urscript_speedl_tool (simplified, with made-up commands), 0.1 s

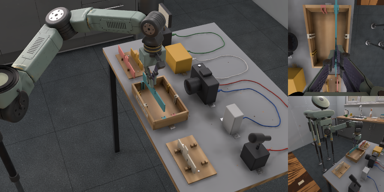R 45 900 992, 1 100 -5, -92 0 -38, 3. Camera 1029, 1 70 71, 100 -2 0

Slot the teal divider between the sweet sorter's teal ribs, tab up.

speedl(in_tool([-0.005, 0.001, 0.042, 0.00, 0.00, 0.00]), a=5)
rq_move(254)
